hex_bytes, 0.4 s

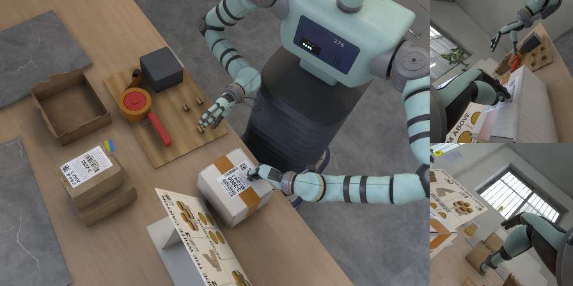R 77 1116 665, -55 56 -62, -37 -83 -42, 81, tips 12 -10 103, 17 88 105, 3 89 105. L 214 1167 522, -39 90 17, 83 43 -37, 0, tips 12 -45 101, 19 -37 103, 2 -43 105. Base. Camera 1282, 7 88 48, 100 -8 0

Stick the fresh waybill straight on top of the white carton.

8048007FF8008008000008008008008008008008008008007C86908A6800800800FFF7E88748248147D481A7FA7D480C800800800
